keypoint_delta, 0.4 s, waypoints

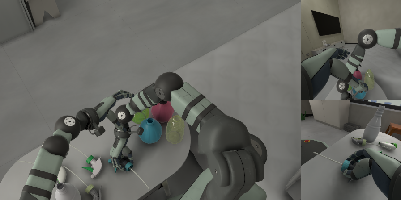R -80 1181 457, 44 78 -44, -76 6 -65, 24, tips 12 20 104, 20 58 105, 4 57 105, -9 34 52. L -63 865 506, 76 65 5, -17 28 -95, 81, tips 13 17 100, 18 -95 101, 3 -96 101, -11 -97 98. Camera 1624, 1 84 54, 100 -1 0

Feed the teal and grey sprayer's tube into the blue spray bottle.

R502460501469519509493515526t504533486i497482494m500484493r500501497 L500500500500500500500500500t499500500i500500500m500501500r500500500
